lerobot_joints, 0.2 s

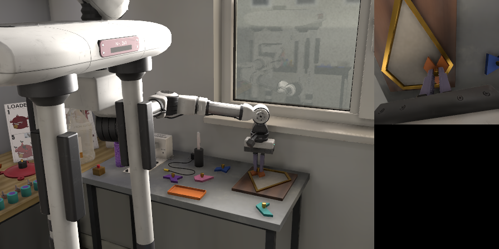R joints -11 87 97 83 92 83 102, 741 -297 36, 0 0 -100, -10 100 0, 12. Torso joints 607. Base. Camera -652 -672 651, 86 42 -29, 44 -90 -2
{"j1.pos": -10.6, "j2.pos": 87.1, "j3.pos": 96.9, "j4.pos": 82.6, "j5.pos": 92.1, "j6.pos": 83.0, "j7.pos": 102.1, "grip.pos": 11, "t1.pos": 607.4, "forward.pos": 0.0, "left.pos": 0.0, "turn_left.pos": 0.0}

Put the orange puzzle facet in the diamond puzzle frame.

{"j1.pos": -10.5, "j2.pos": 87.1, "j3.pos": 96.9, "j4.pos": 82.6, "j5.pos": 92.1, "j6.pos": 83.0, "j7.pos": 102.1, "grip.pos": 24, "t1.pos": 607.4, "forward.pos": -0.2, "left.pos": 0.2, "turn_left.pos": 0.0}
